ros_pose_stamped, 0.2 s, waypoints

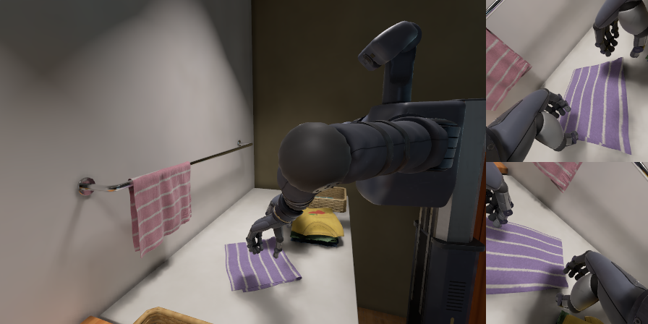R 383 -71 97, 1 0 -100, 99 -11 1, 41, tips 15 19 124, 21 75 125, 4 75 126, -13 75 121, -27 77 110. L 406 126 98, 1 1 -100, -89 46 0, 40, tips 15 -19 124, 21 -75 126, 4 -75 125, -13 -75 122, -27 -77 110. Base. Camera 322 804 492, 22 -96 -18, -98 -22 -3
right_pose: {position: {x: 0.3830, y: -0.0715, z: 0.0973}, orientation: {x: 0.744, y: 0.668, z: 0.005, w: 0.004}}
right_gripper: {position: 0.0407}
right_thumb: {thumb_x: 0.0147, thumb_y: 0.0191, thumb_z: 0.1245}
right_index: {index_x: 0.0211, index_y: 0.0748, index_z: 0.1254}
right_middle: {middle_x: 0.0039, middle_y: 0.0748, middle_z: 0.1256}
right_ring: {ring_x: -0.0126, ring_y: 0.0752, ring_z: 0.1215}
right_little: {little_x: -0.0274, little_y: 0.0771, little_z: 0.1095}
left_pose: {position: {x: 0.4065, y: 0.1263, z: 0.0977}, orientation: {x: -0.519, y: 0.854, z: 0.000, w: 0.005}}
left_gripper: {position: 0.0405}
left_thumb: {thumb_x: 0.0146, thumb_y: -0.0194, thumb_z: 0.1244}
left_index: {index_x: 0.0210, index_y: -0.0748, index_z: 0.1258}
left_middle: {middle_x: 0.0037, middle_y: -0.0748, middle_z: 0.1255}
left_ring: {ring_x: -0.0129, ring_y: -0.0751, ring_z: 0.1216}
left_little: {little_x: -0.0272, little_y: -0.0774, little_z: 0.1095}
base: {forward: 0.0000, left: 0.0000, turn_left: 0.000}

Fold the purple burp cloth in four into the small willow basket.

right_pose: {position: {x: 0.3796, y: -0.0616, z: 0.0981}, orientation: {x: 0.786, y: 0.618, z: 0.003, w: 0.002}}
right_gripper: {position: 0.0419}
right_thumb: {thumb_x: 0.0148, thumb_y: 0.0187, thumb_z: 0.1245}
right_index: {index_x: 0.0211, index_y: 0.0750, index_z: 0.1253}
right_middle: {middle_x: 0.0039, middle_y: 0.0758, middle_z: 0.1256}
right_ring: {ring_x: -0.0126, ring_y: 0.0761, ring_z: 0.1215}
right_little: {little_x: -0.0274, little_y: 0.0781, little_z: 0.1095}
left_pose: {position: {x: 0.4282, y: 0.1253, z: 0.0995}, orientation: {x: -0.453, y: 0.891, z: 0.000, w: -0.002}}
left_gripper: {position: 0.0415}
left_thumb: {thumb_x: 0.0146, thumb_y: -0.0184, thumb_z: 0.1244}
left_index: {index_x: 0.0209, index_y: -0.0754, index_z: 0.1258}
left_middle: {middle_x: 0.0037, middle_y: -0.0750, middle_z: 0.1254}
left_ring: {ring_x: -0.0129, ring_y: -0.0756, ring_z: 0.1216}
left_little: {little_x: -0.0272, little_y: -0.0777, little_z: 0.1095}
